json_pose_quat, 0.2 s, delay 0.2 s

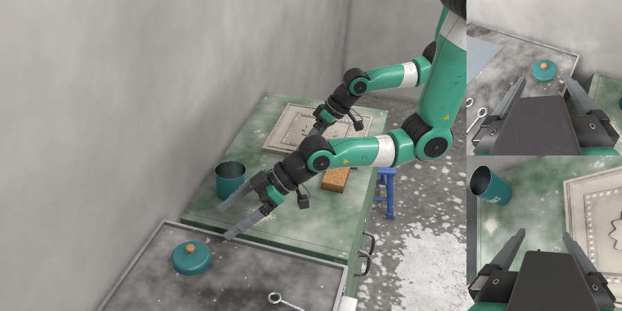R 339 -22 73, 48 25 -84, -13 -93 -35, 80. L 398 437 167, 68 40 -61, 51 -86 0, 80. Camera 68 1197 922, 31 -76 -58, -93 -36 -3
{"right": {"position": [0.339, -0.022, 0.073], "rotation": [0.159, -0.953, 0.105, -0.236], "gripper": 0.080}, "left": {"position": [0.398, 0.437, 0.167], "rotation": [0.117, -0.866, -0.238, -0.425], "gripper": 0.080}}

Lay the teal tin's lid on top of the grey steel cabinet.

{"done": true}
